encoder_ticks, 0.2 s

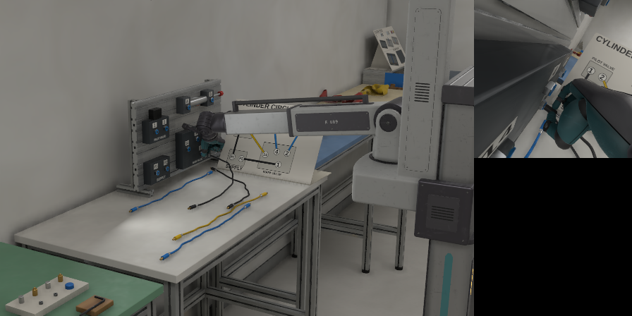R joints 3 82 233 -48 -67 100, 831 -173 76, 27 -14 -95, 8 -98 16, 0, tips 19 38 105, 20 59 103, 7 32 69, -7 29 63, -17 31 55. Torso joints 697. Base. Camera -485 2124 809, 44 -86 -27, -89 -46 0
2083,2978,233,1500,1286,3183,0,19,38,105,20,59,103,7,32,69,-7,29,63,-17,31,55,697,0,0,2048

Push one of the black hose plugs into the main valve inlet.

2084,2978,233,1500,1287,3184,0,18,34,104,18,62,103,7,33,69,-8,29,63,-16,31,56,697,0,0,2048
